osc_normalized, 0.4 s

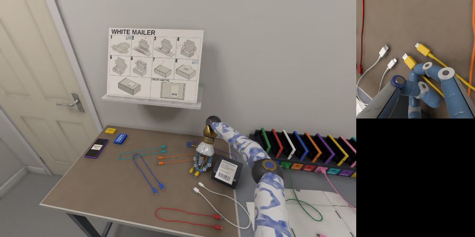R 539 143 21, -51 18 -84, 80 -28 -54, 12, tips 0 28 100, 8 1 143, -6 0 143. Base. Camera 26 166 720, 79 13 -60, 17 -99 0

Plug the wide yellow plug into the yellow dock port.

[-0.005, 0.000, 0.109, 0.000, 0.000, 0.000, 1.00, 0.000, 0.001, 0.006, 0.000, 0.000, 0.000, 0.000, 0.000, 0.000, 0.000, 0.000, 0.000]
